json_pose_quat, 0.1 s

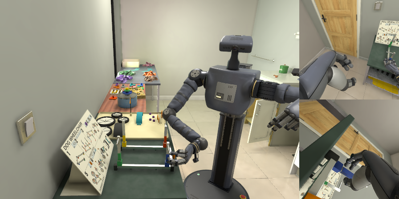R 593 -76 885, 67 -74 1, 74 67 -2, 28, tips 11 26 124, 28 69 125, 6 69 125, -10 41 59, -22 41 53. L 511 330 1187, -5 -50 -87, -100 9 0, 28, tips 15 -25 125, 24 -69 126, 6 -68 125, -10 -40 66, -21 -39 59. Base. Camera 1316 401 1523, -71 -61 -35, -65 76 1
{"right": {"position": [0.593, -0.076, 0.885], "rotation": [0.648, 0.281, 0.643, -0.296], "gripper": 0.028, "thumb": [0.011, 0.026, 0.124], "index": [0.028, 0.069, 0.125], "middle": [0.006, 0.069, 0.125], "ring": [-0.010, 0.041, 0.059], "little": [-0.022, 0.041, 0.053]}, "left": {"position": [0.511, 0.330, 1.187], "rotation": [0.192, 0.651, -0.713, 0.173], "gripper": 0.028, "thumb": [0.015, -0.025, 0.125], "index": [0.024, -0.069, 0.126], "middle": [0.006, -0.068, 0.125], "ring": [-0.010, -0.040, 0.066], "little": [-0.021, -0.039, 0.059]}, "base": [0.000, 0.000, 0.000]}

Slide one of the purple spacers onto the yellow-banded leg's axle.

{"right": {"position": [0.581, -0.062, 0.886], "gripper": 0.029, "thumb": [0.013, 0.025, 0.124], "index": [0.024, 0.069, 0.125], "middle": [0.006, 0.068, 0.125], "ring": [-0.010, 0.040, 0.062], "little": [-0.022, 0.041, 0.056]}, "left": {"position": [0.511, 0.331, 1.186], "ring": [-0.010, -0.041, 0.066]}}
